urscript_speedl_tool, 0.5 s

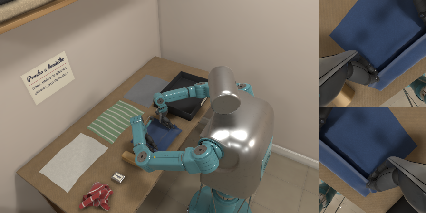R 18 1178 1067, 69 56 -46, -47 83 30, 0, tips 15 40 125, 21 51 126, 5 49 126. L -90 1178 902, 69 56 -45, 47 -83 -30, 0, tips 14 -39 125, 21 -50 125, 4 -47 126. Base. Camera 2006, -4 68 74, 100 6 0

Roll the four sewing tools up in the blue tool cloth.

speedl(in_tool([0.000, 0.000, 0.000, 0.00, 0.00, 0.00]), a=5) # right
rq_move(255) # right
set_thumb([0.000, 0.000, 0.000]) # right
set_index([0.000, 0.000, 0.000]) # right
set_middle([0.000, 0.000, 0.000]) # right
speedl(in_tool([-0.001, 0.008, 0.001, 0.00, 0.00, 0.00]), a=5) # left
rq_move(255) # left
set_thumb([-0.002, 0.030, 0.011]) # left
set_index([0.003, -0.025, 0.008]) # left
set_middle([-0.001, -0.020, 0.005]) # left
set_base([0.000, 0.000, 0.000])
